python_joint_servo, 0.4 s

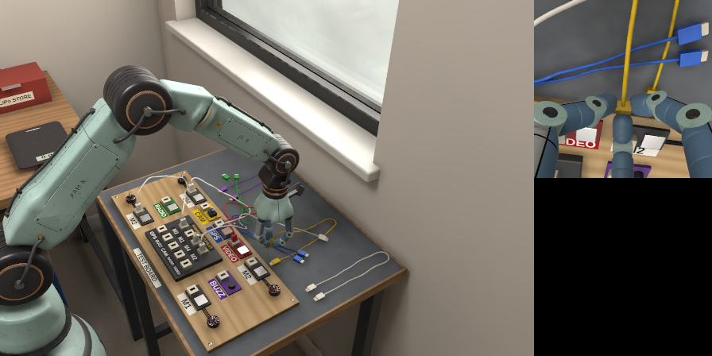R joints 25 33 91 4 52 102, 453 -231 49, -8 1 -100, -64 -76 4, 10, tips 0 -14 146, 11 8 145, -10 5 145. Torso joints 227. Base. Camera -279 -744 934, 64 46 -61, 58 -81 0
arm.servo_j([0.445, 0.576, 1.580, 0.066, 0.908, 1.787])
arm.gripper.move(0.010)
arm.move_thumb(0.000, -0.014, 0.146)
arm.move_index(0.011, 0.008, 0.145)
arm.move_middle(-0.010, 0.005, 0.145)
torso.move(0.227)
base.move(0.000, 0.000, 0.000)

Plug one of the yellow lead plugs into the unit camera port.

arm.servo_j([0.395, 0.448, 1.648, 0.066, 0.911, 1.534])
arm.gripper.move(0.000)
arm.move_thumb(0.000, -0.004, 0.141)
arm.move_index(0.002, -0.005, 0.138)
arm.move_middle(-0.004, 0.003, 0.142)
